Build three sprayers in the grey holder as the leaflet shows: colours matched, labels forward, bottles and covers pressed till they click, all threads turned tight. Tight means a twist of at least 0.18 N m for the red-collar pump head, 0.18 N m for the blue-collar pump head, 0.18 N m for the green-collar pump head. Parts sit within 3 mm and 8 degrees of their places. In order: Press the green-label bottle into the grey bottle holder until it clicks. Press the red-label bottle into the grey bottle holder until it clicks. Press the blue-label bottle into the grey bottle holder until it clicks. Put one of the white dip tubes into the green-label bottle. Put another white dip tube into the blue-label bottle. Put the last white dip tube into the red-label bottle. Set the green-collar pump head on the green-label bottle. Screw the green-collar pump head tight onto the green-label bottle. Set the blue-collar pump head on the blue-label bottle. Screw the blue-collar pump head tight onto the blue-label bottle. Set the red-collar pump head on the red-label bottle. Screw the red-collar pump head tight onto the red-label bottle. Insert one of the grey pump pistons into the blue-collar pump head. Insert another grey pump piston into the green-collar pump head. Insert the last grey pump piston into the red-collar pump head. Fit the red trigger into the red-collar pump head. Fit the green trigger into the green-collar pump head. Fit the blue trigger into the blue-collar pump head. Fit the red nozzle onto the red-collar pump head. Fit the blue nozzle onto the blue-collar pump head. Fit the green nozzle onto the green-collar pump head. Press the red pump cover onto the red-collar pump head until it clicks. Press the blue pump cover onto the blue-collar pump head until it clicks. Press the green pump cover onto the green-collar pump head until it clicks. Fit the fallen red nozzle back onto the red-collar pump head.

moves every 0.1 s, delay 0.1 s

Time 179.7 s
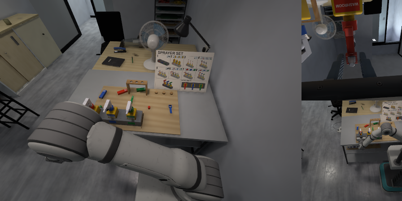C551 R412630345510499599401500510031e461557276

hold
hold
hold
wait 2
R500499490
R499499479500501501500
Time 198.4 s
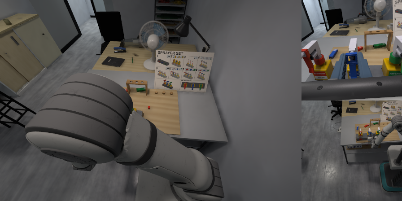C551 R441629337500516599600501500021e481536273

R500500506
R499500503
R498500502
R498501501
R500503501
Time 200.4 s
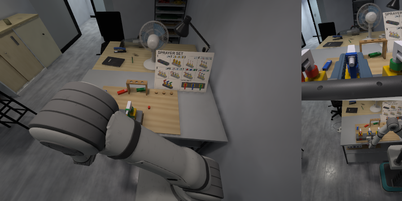C551 R441629342511502599599500489022e473544276

R500500501500500500509
hold
hold
hold
hold
R500500495
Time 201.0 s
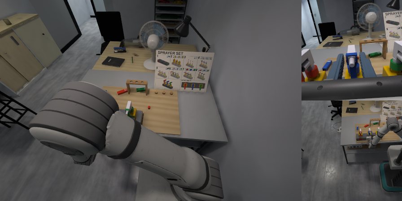C551 R441630342511502599599500489031e473544276

R500499490
R499496489
R499492491500501501500
R500488495501503502500
R501485499501503502500
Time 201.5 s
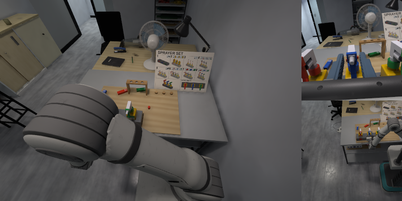C551 R441627338512502599599502488031e474542273

R502482502500504502500
R504480505499505502500
R508478512497508503500
R514478520492511503500
R524490533481513504500
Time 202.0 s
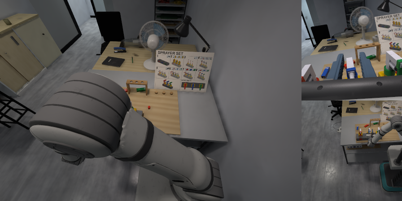C551 R444617342524508597597505476031e482536275

R533507543469514505497
R538527546460513508500
R539541542455510511500
R542546535455509515500
R545544530457509517500
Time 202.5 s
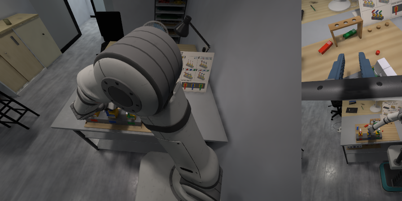C551 R463631363535569564590496456028e501528288

R549542522462509518500
R552541515466509517500
R554542510470508517500
R551543509474507517500
R543546507482506516500
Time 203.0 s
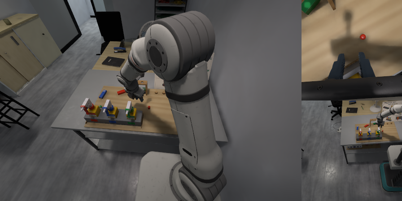C551 R489652371513599510584495446028e515530307

R533546506489504513500
R519538503495502508500
R508527502498501503500
R501514500
R500505499500500500500
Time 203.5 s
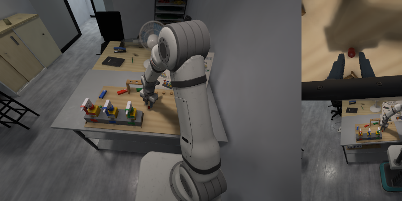C551 R499669373500600500582500442028e519537320

hold
hold
R500505500
R500511500
R500513500
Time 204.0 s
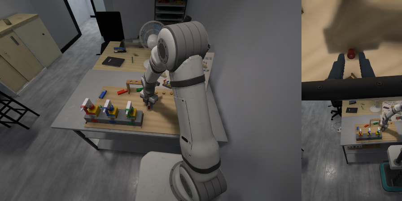C551 R499671373500600500582500442028e519538321

R499511500
R499506500
R500503500
hold
R500500500500501500472
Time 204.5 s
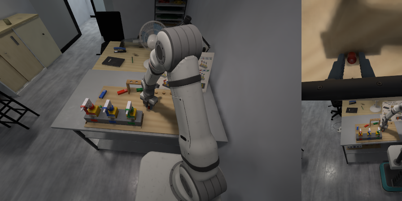C551 R499674373500600500582500442028e518540323

hold
hold
hold
hold
hold
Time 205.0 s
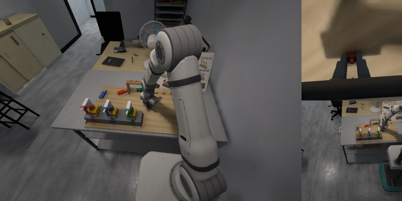C551 R498674373500600500581500442017e518540323

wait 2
R500489499
R498477499
R491461499502500498500
R482451499504500495500
R469448496507500490500
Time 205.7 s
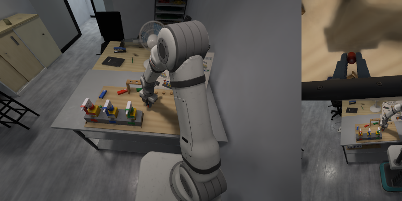C551 R496663372502600501581499442017e518533314

R460450492510500486500
R454455488515499483500
R452457484519496482500
R451458481522494482500
R450460479525492482500
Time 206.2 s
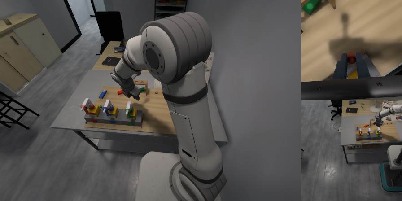C551 R475639367527593525582491443017e507528296

R450463476528491484500
R448467472529490487500
R447475468529489489500
R447484464528488490500
R446493462527487491500
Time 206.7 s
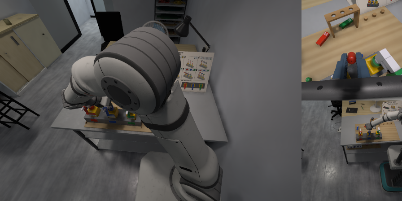C551 R449623353539560569589495454017e491531282

R445500461527486492500
R444508463527484493500
R443514466527483494500
R448518473524483495500
R456519481520485497500
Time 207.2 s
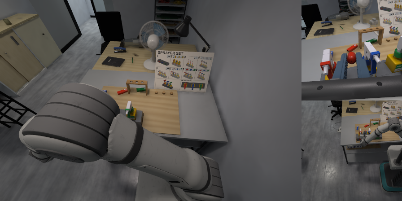C551 R420625335522516596597500478017e467549270

R474513497512490499500
R489507509506495499500
R499501511
R500501505
hold
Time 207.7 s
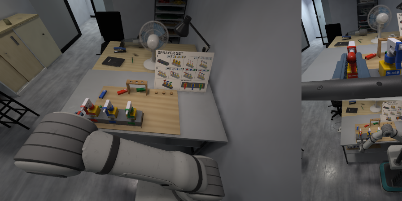C551 R410629334510500599599500490017e461556270

hold
hold
hold
R501501502500500500509
R502502505
R502501506
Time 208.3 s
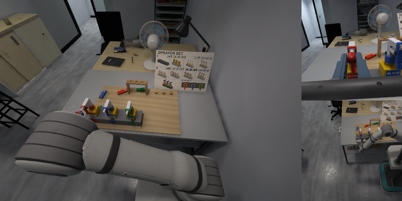C551 R410630335510500599599500490017e461556271

R501499505499500500509
R500498502499500501509
R500498502
R501499503501500500509
R501500503
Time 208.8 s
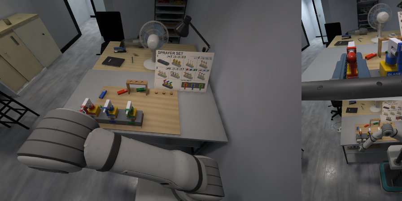C551 R411629337510501599599500490018e462556272

R501500502
hold
hold
hold
R501500503
R501500505
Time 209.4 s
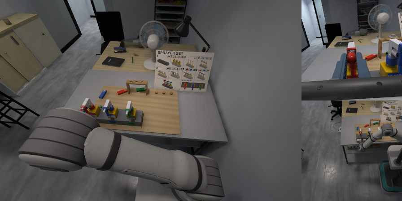C551 R411629338510500600600500490018e461556272

R501500506
R501500506
R501500507
R501500506
hold
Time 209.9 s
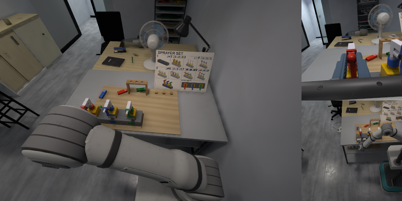C551 R411630340510500599599500490018e461556274

hold
R501500502499500500510
hold
hold
hold
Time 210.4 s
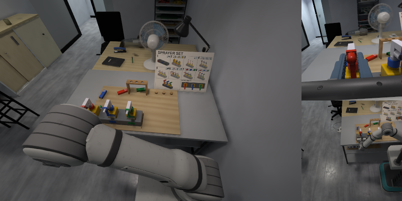C551 R411630341510501599599500490028e462556274

hold
hold
hold
hold
R499499491
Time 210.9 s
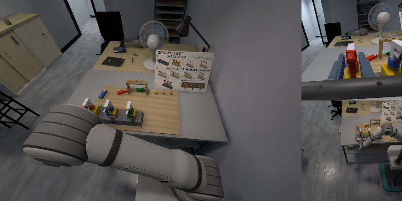C551 R411630341510501599599500490028e462556274

R499500484500500499500
R500502481495499494500
R503505486490498487500
R507506493484496480500
R510509499479494474500
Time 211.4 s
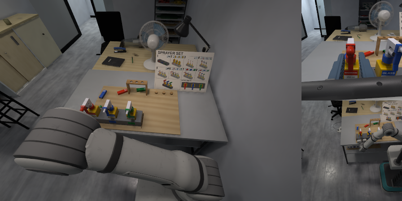C551 R412631334508512599598483494028e465551270

R513511504474491469500
R515512507472488466500
R516511511471485466500
R516509515471484468500
R514505521473483471500
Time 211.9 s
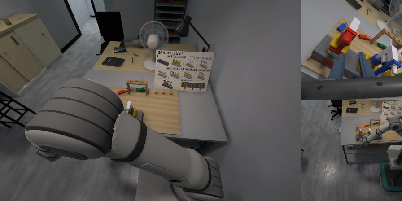C551 R420637338506554584572439533028e479538276

R513503525474483474500
R513501530476483478500
R513499534478482481500
R513498536479480484500
R514499536480479486500
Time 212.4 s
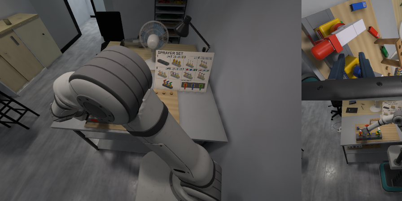C551 R426637354509581558531443576028e488534288

R515500534481477488500
R517501531482475490500
R519503527483473492500
R521506522484471493500
R523510517485468494500
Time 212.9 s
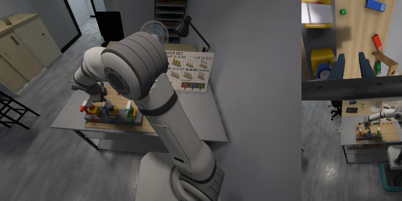C551 R435638368503595532485468594028e495535300

R525513513485466494500
R529517508485465495500
R532521505485463496500
R537523501486462497500
R540525499486460498500
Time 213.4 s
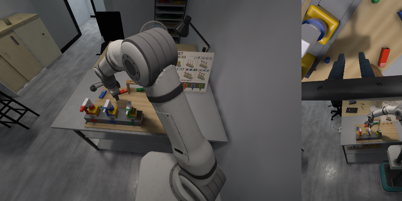C551 R450647372498600507430494572028e501537310

R543528495486459500500
R543531492485460502500
R539531490487465503500
R531531489489471504500
R519526491494482503500
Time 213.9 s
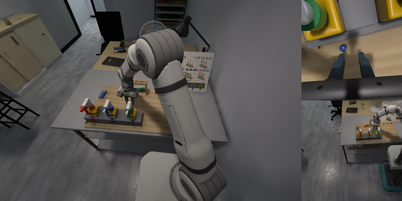C551 R470663368497598482401500517028e507542320

R509521494497492501500
R502511497
hold
hold
hold
hold
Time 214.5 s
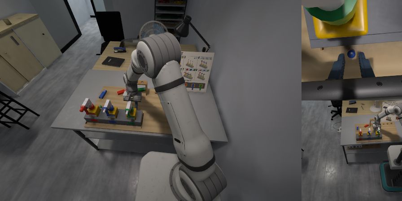C551 R472668367498598480400500510028e506544323

hold
R500505499
R500510499
R500513498500499500500
R501511498
R501507498
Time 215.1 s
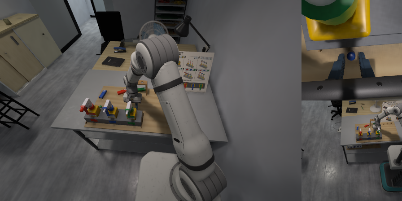C551 R472673366498598480400500509028e505546325

hold
hold
R500499500500500500473
hold
hold
hold
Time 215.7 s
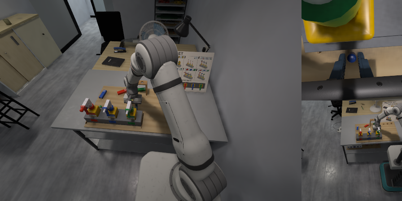C551 R473673366498598479400500509017e505546325

hold
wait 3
R499490502
R498479503502501499500
R494464502507502498500
R489454499512504496500
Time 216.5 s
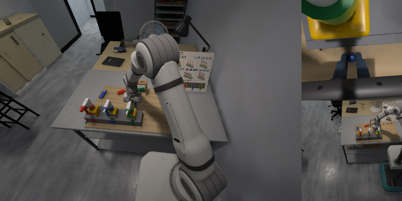C551 R472668367499598481400501510016e506542320

R481447493519506493500
R476447485524507491500
R477454475527506490500
R481464468528505489500
R485475461529503488500
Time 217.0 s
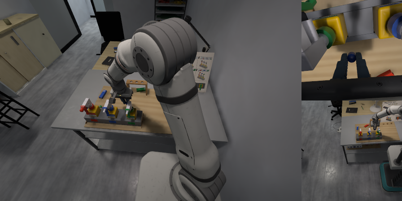C551 R462643360512597518403508521016e506528295

R487482456530501487500
R488485452534498489500
R487486452538495492500
R479487457541491496500
R470487465542488499500
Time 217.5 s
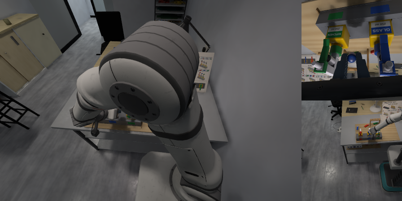C551 R455634337527567569404513525016e496527275

R464488476538487502500
R465490486532487504500
R477494500520491503500
R490498510509495501500
R498500511
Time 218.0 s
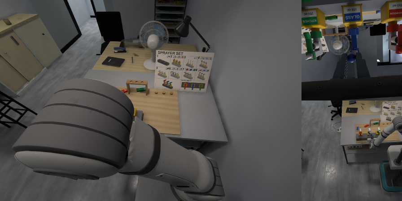C551 R441630329509522597400500509016e481536268

hold
hold
hold
R501499502501501501509
R501498504501502500500
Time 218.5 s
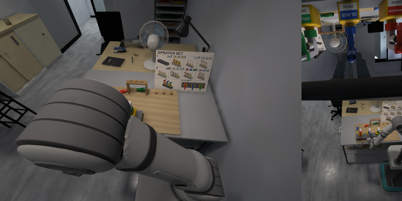C551 R440630331509521597400500509016e480536269

R500499505500502500500
R500501505500501500509
R500502503500500500509
R500501502
R501500503500500500509
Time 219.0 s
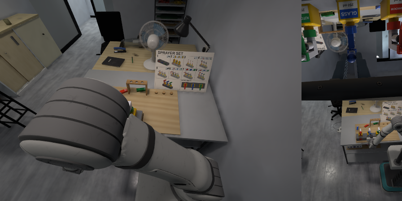C551 R441630333510520597401500511017e480537270

R501500504
hold
hold
hold
R501500503
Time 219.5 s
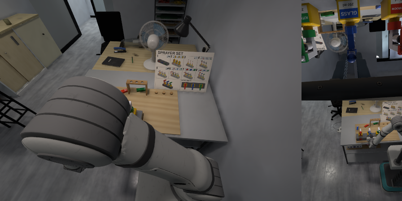C551 R441630334510520597401500510017e480537271

R501500505
R501500506
R501500507
R502500508500500500509
R502500508500500500509
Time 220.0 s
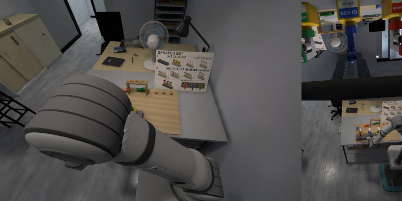C551 R441630336510520597401500510018e480537272

hold
R500500502
hold
hold
hold
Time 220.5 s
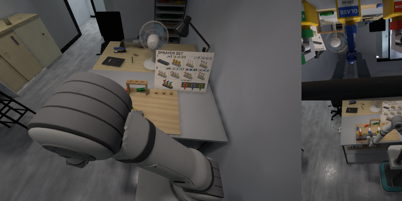C551 R441630337510520597401500510017e480537273

hold
hold
hold
hold
hold
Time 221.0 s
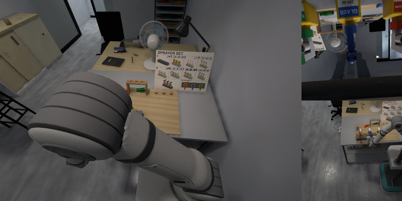C551 R441630337510520597401500510017e480537273

hold
hold
hold
hold
hold
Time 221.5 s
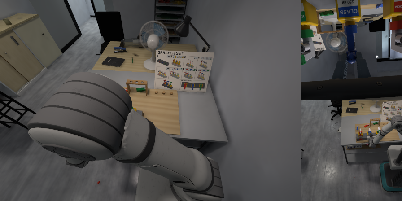C551 R441630337510520597401500510017e480537273

hold
hold
hold
hold
hold
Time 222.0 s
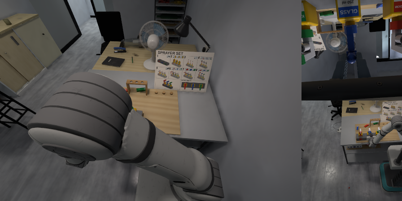C551 R441630337510520597401500510017e480537273

hold
hold
hold
hold
hold
